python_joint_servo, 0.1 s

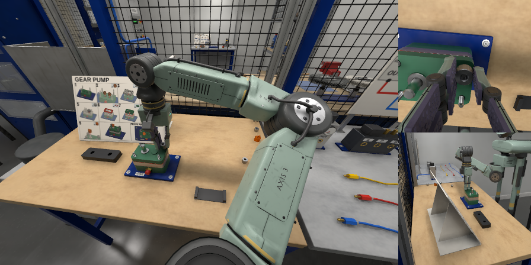R joints 32 114 -68 112 121 -99 80, 559 209 963, 0 1 -100, 14 -99 -1, 20. Torso joints 554. Base. Camera 240 16 1295, 76 14 -63, 18 -98 0
arm.servo_j([0.556, 1.989, -1.181, 1.963, 2.115, -1.731, 1.394])
arm.gripper.move(0.020)
torso.move(0.554)
base.move(0.000, 0.000, 0.000)

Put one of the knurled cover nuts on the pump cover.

arm.servo_j([0.555, 2.000, -1.190, 1.964, 2.118, -1.727, 1.933])
arm.gripper.move(0.016)
